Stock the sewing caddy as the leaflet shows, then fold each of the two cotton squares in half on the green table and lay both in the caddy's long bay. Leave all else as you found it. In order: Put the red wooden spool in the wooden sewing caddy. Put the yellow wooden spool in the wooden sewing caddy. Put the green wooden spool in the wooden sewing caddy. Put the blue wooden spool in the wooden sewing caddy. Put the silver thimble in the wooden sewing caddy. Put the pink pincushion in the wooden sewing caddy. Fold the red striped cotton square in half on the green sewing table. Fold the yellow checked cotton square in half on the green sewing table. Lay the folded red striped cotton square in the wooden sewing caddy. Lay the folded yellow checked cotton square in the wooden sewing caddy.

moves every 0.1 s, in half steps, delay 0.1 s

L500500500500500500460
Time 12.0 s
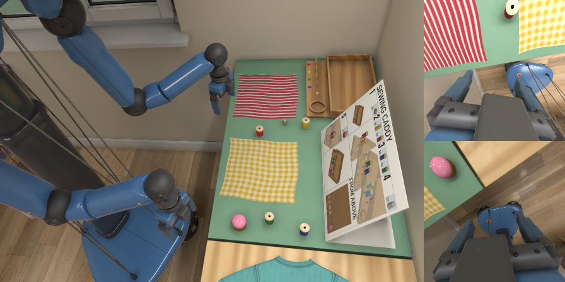C552 R441731351500600500449500414094e364692351 L476731468500600500449500414094e403696448

R491500491 L492500487500500500460
R479498475500500497500 L482500470498498499460
R461498455496500495500 L467502447
R447500437495500494500 L453504425500496497467
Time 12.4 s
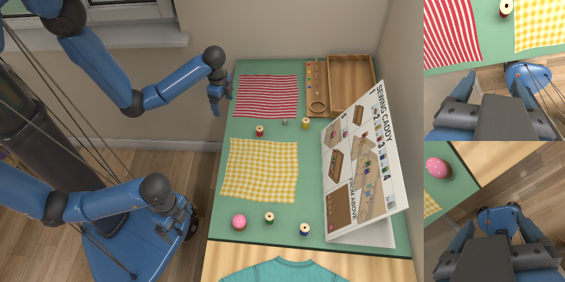C552 R439731348501600500449500414094e361693350 L475731465500600500450500414081e400697447

R439500427496500492500 L447504413500496497500
R435500422496500492500 L444504410498496496500
R435500422496500492500 L445506409498496496500
R437500423493500493500 L445506409497496498500
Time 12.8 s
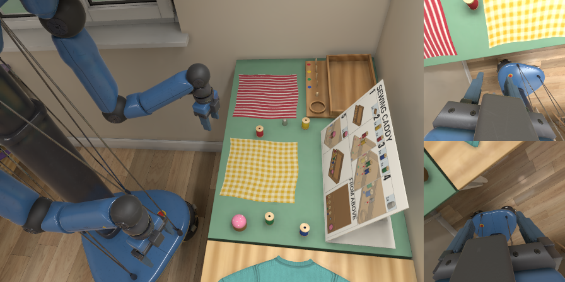C552 R426731333507600497449501414094e348696348 L464732446503600500452501412048e386698444

R435500422493500493500 L445506409497496498500
R435502422493500493500 L446504407497496498500
R435504422493500493500 L446504407497494498500
R437504420496500492500 L446504407497494498500
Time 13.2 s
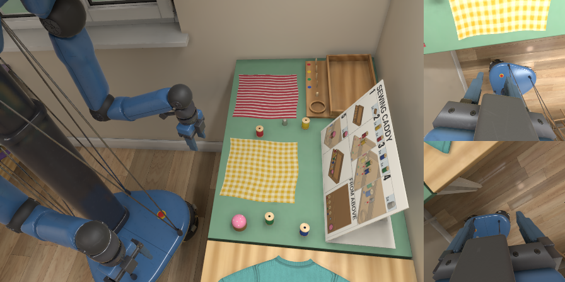C552 R412731316513599493449500414094e335698349 L451734426505600499455501411048e374697447

R437504420496500492500 L446504407497496498500
R435506422493500493500 L446504407497496498500
R435508422493502493500 L444504406497496498500
R437508420493502493500 L444504406497496498500
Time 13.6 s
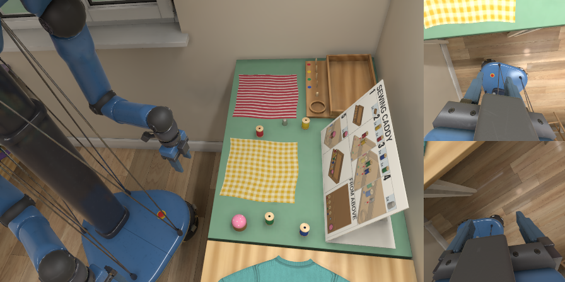C552 R398732298519598490450501414094e328698353 L439734406507600498459501409048e373697453

R437510420495500494500 L446504407497496498500
R435510422495500494500 L445502404497496498500
R438510421493500493500 L445502404497496498500
R440510425495500494500 L444500406497496498500
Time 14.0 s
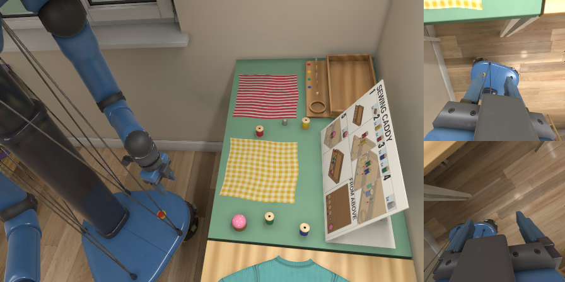C552 R382734279526595485449500414094e328698355 L425735383511599497462501408048e380697453

R453514442496500495500 L444500406497496498500
R471522465498500496500 L445500404497494498500
R487520483 L446500407
R496508495 L448500411498496499500
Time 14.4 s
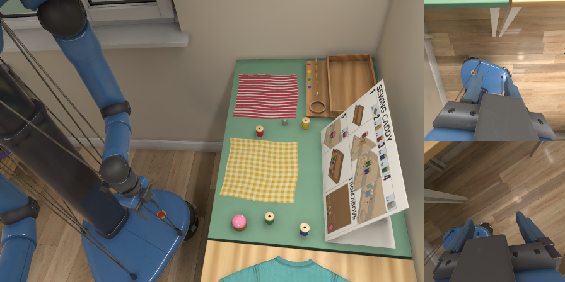C552 R373738268530594483450501414094e330698352 L415736365513599496465501406048e386698442

L460508429
L474518454497498500500
L487518476
hold
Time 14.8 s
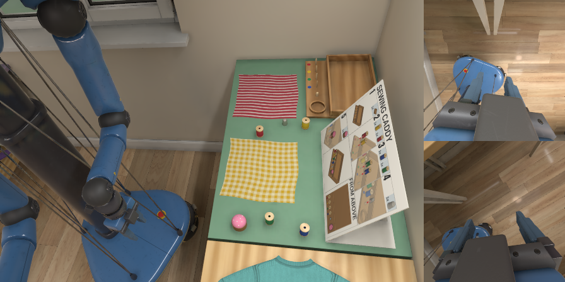C552 R373739267530594483450500414094e330698352 L405738350514599496467501406048e387697430

hold
hold
hold
B501502501
B505508504
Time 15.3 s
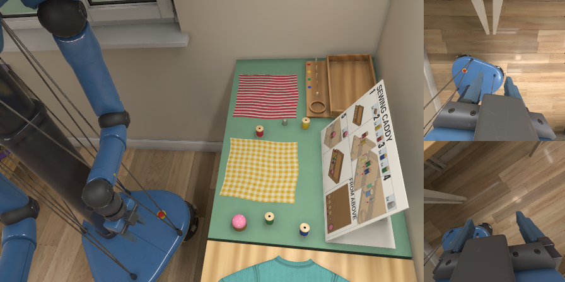C552 R373739268529594483450500414094e330698352 L405739349514599495467500406048e387697430

L500500500 B509516508
L503500502500500500500 B514524513
B518531517
B522537520
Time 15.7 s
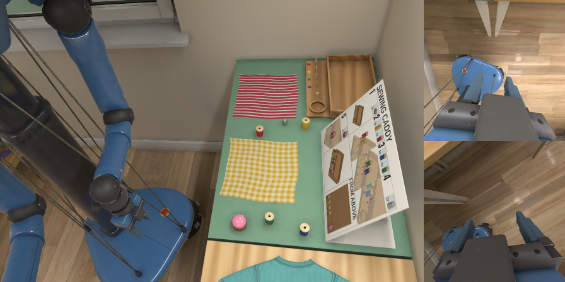C552 R381739272530594484452501412094e338698355 L412739354514599496470500405048e393697434

B525543522
L502500501 B528548525
B530552528
R502498501 B531556530
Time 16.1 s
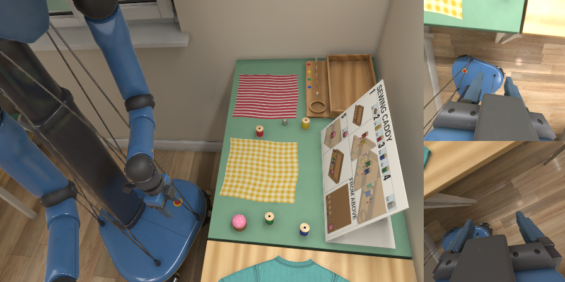C552 R410739286531594486458501409094e360698366 L435739370515599497476500403048e410697449

B532558530
B533559531
B533559532
B533558531
